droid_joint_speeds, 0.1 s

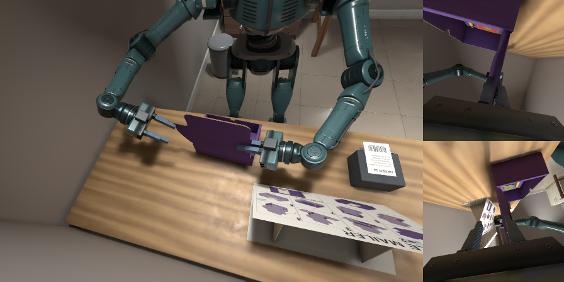R joints 50 55 -40 68 124 -83 100, 533 -303 181, 14 87 -48, -99 16 1, 47. L joints 63 14 -67 51 140 -68 89, 546 -57 160, -19 -96 -20, 98 -19 -1, 8. Torso joints 418. Base. Camera 829 -35 726, -45 -19 -88, -15 98 -13

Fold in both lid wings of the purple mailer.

[-0.38, 0.10, 0.16, 0.36, 0.27, 0.28, -0.06, 0.49, 0.00, -0.01, 0.00, -0.02, 0.00, -0.01, -0.01, 0.96, 0.000, 0.000, 0.000, 0.00]
